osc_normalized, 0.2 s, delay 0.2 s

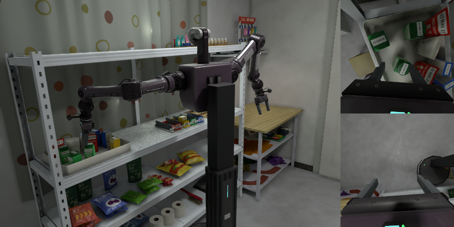R 72 -589 127, -29 -10 -95, -20 98 -4, 110. L 248 697 143, 19 12 -97, 98 -10 18, 67. Base. Camera -1179 945 633, 84 -48 -26, -51 -86 -5

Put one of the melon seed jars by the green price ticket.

[0.000, 0.000, 0.000, 0.000, 0.000, 0.000, -1.00, -0.096, 0.146, -0.004, -0.029, -0.009, 0.226, -0.22, 0.000, 0.000, 0.000]
